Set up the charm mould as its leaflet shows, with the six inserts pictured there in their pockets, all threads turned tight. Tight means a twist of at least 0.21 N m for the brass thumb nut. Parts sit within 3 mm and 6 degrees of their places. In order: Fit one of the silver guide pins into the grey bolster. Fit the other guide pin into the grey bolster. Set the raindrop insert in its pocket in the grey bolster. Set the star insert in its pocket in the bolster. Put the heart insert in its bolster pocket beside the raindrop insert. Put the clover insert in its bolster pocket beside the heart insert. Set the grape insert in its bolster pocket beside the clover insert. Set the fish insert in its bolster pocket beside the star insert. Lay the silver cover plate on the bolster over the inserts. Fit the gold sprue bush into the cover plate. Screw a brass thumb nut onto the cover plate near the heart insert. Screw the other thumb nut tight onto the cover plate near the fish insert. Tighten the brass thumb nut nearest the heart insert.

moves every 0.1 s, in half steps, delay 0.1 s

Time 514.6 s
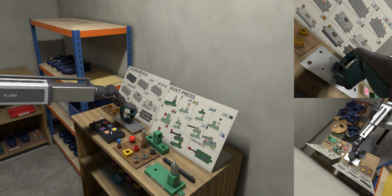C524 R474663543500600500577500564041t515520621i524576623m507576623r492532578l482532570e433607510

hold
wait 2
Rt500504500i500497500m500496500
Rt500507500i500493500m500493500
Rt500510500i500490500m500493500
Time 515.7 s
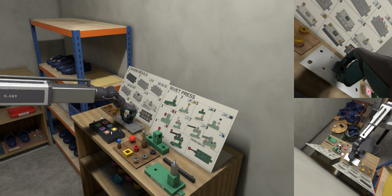C524 R474664543500600500577500564026t515528622i524569623m507570623r492532578l482532570e433609510

R501492498t505534483i497478494m499480492r500499496l502499496
R501474498r500499496l502499496
R495448496r500499496l501500496
R487426489t504533484m499482493r500499496l501499496
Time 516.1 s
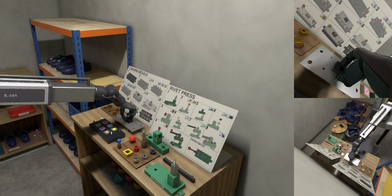C524 R474661543500600500577500564024t515529621i523568623m507568622r492530573l483531564e433608510

R470418477t503530486i498481495m499484494r500499496l501499496
R447430463t503526489i498483496m499486495r500499496l501500496
R430454453t502523491i499485497m499487496r500499496
R421478446t502520492i499487497m499489496r499499496
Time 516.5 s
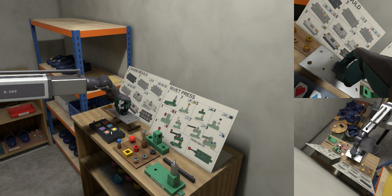C524 R465646537500600500577500564024t515529622i524568623m507568623r492529568l484530559e425594505

R420494443t502517494i499489498m499490497r499500496l500501498
R421504446t502514495i498491498m499492497
R438514458t502513495i498492498r500500497
R467526478t502514495r500500498
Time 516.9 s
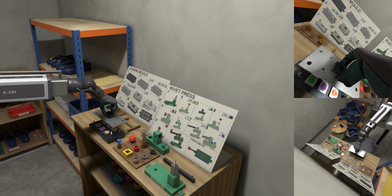C524 R447645525500600501577499564025t514528622i524567623m506568623r492529565l483531556e408593493

R492526493t502520493i499489498m500491497
R501512498t504529488i498484496m499486495l501500501
Rt504533485i498481495m499484494
R500498500t504533485m499483493
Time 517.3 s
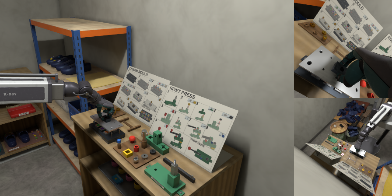C524 R445650523500600500577500564024t515528621i524567623m506568623r492529564l483531556e403596491

Rt504531486m500484494
Rt504529488i498483496m500485495
Rt503526489i498485496m499487495
Rt503523492i498487497m499488496
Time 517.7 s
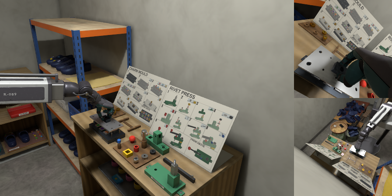C524 R445650523500600500577500564024t514528622i524567623m507568623r492529564l483531556e403596491

Rt503518494i498490498m499491497
R500500500t502514495i499492498m499493497
R500508500500502500500t502513496i499493499m499494498
R500512500500504500500t501512497
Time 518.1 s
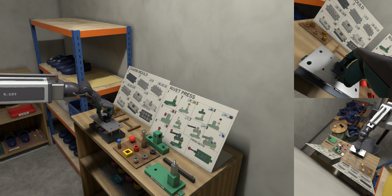C524 R444651523500600500577500564025t515527622i524567623m506568623r492529564l483531556e403597491

R500512500t502518494i498490498m500491497
R500510500t502521493i498489498m500490497
R500510500i499489498
R500512500t502519494
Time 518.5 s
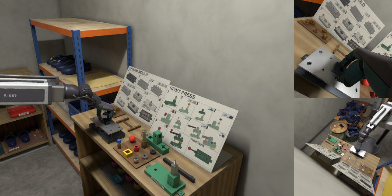C524 R444654523500600500578500563025t514527622i524567623m506568623r492529564l483531556e403599491

R500512500t502517495m499491497
R500512500t502515495i498491498m499492497
R503512499t502514496i499492499m500493498
R503510499t502513496i499493498m500494498
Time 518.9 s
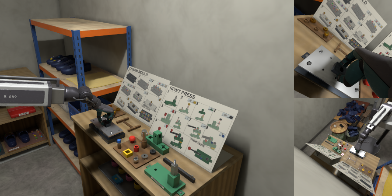C524 R444658523500600500578500563025t514527622i524567623m506567623r492529564l483531556e403602491

R500504500
Rt501512497i499494499m500495499
Rm500495498
hold
R500506500t501506498i500497499m500497499r500500499
R500504500t501500500i501500500m500500501r500500501l500500501
R500500500t500499500i500501500m500501500r499500500l499500500
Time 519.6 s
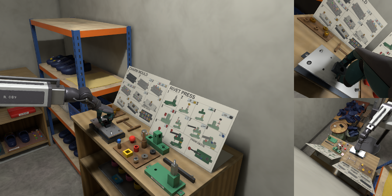C524 R444658523500600500578500562026t514526622i524567623m507568623r492529564l483531556e403603491

Rr500500499l500500499
R500498500t500499500i499500500m500501500r500500499l501500500
Rt500499500i500501500m500501500l501500500
Rt500495500i500505500m500505500r500500501l500500501
Rt500493500i499509499m500506499r500501506l500499505
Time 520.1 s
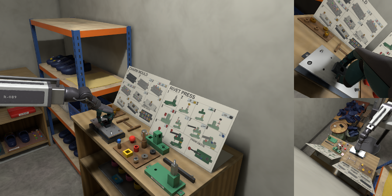C524 R444658523500600500578500563030t514524622i524570624m507570624r492529564l483531556e403603491

Rt501496500i499506499l500500509
Ri500502500l500501510
Ri500499500r499502507l500501506
R498500506r499502507
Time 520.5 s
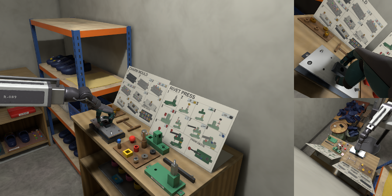C524 R444658523500600500578500563041t515520622i524576623m507576623r492530573l482531566e403603491

R490498516m500499500r499501504l500501502
R480496527r500500502l500501504
R471496536r500500501
R467496540
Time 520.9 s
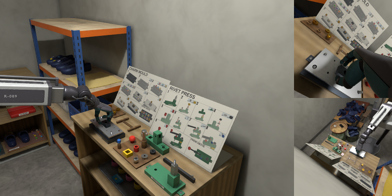C524 R441657528500600500578500563040t515520622i523575623m507575623r491531578l482532569e401602494

R471500536
R478504526500500500500l500500501
R488506515
R496510505
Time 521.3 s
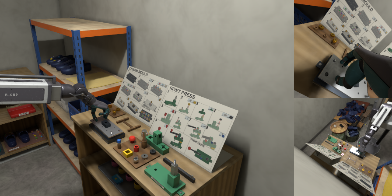C524 R435657535500600500578500562040t515520622i523575623m507575623r491531578l482532570e395602500

R499512502
R502512501
R502512501t500501500
hold
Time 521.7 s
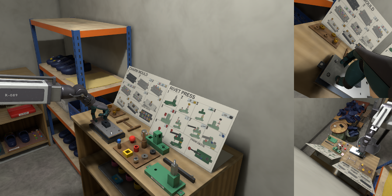C524 R434659535500600500578500562040t515519622i523575623m507575623r491531578l482532570e395604501

R503504499
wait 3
R502494501t500501500m500499500
R504482501t501511498i500495500m499494499r500499498l501500499
R506468508t502521494i499489498m499489497r500499496l501499497
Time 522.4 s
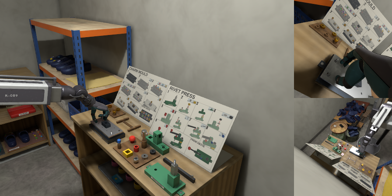C524 R434660535500600500578500562039t515520622i523575623m507575623r491531578l482532570e395604501

R510460520t502523493i499487498m499488497l502499496
R523468550t499492502i501503500m500504501r500501501l500501502
R536486580500498500500l500501502
R542496595
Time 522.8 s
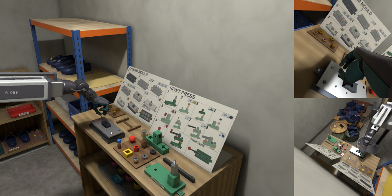C524 R437652543500600500578500563019t516533620i523568622m506568622r491531577l483532568e400598510

R542500595l500501502
R540504592502498501500
R538508587t500499500l500500502
R530518567501498498500
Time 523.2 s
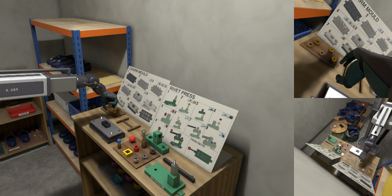C524 R445652562499600500577501564035t515523622i524573623m506573623r491532578l482532570e408599525

R520526541
R509518518
hold
R501502498502500501500
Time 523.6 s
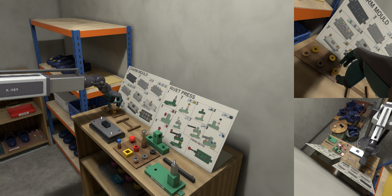C524 R450656572500600499577500564035t515523622i524573623m506573623r491532579l482532571e412602534

hold
hold
hold
R496516501
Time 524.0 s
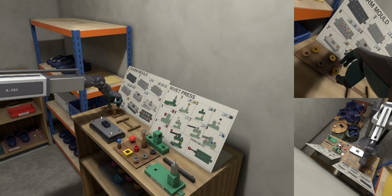C524 R450656572500600500577500564035t515523622i524573623m506573623r491532579l482532570e412603534

R491532501
R496534501
R500528500
R500516500
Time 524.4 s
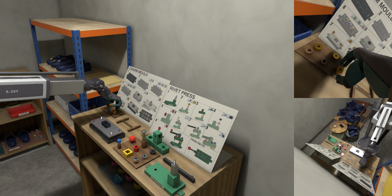C524 R448663572500600500577500564035t515523622i524573623m506573623r491532579l482532570e411607534

hold
R503500499
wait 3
Rt500503500i500499500m500497500
Rt500507500i500495500m500494500
